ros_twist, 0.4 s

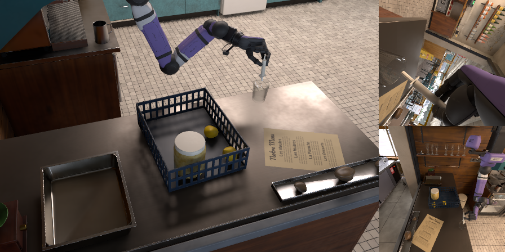R 288 449 200, 95 5 -30, -4 100 3, 11, tips 15 31 121, 24 58 122, 7 56 123, -8 28 65, -17 31 57. Base. Camera 1417 -253 1008, -70 24 -67, 31 95 1

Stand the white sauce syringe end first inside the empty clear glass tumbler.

twist: {linear: {x: -0.008, y: 0.004, z: -0.125}, angular: {x: 0.00, y: 0.00, z: 0.00}}
gripper: {position: 0.000}
thumb: {thumb_x: 0.000, thumb_y: 0.000, thumb_z: 0.000}
index: {index_x: 0.000, index_y: 0.000, index_z: 0.000}
middle: {middle_x: 0.000, middle_y: 0.000, middle_z: 0.000}
ring: {ring_x: 0.000, ring_y: 0.000, ring_z: 0.000}
little: {little_x: 0.000, little_y: 0.000, little_z: 0.000}
cmd_vel: {linear: {x: 0.000, y: 0.000}, angular: {z: 0.000}}
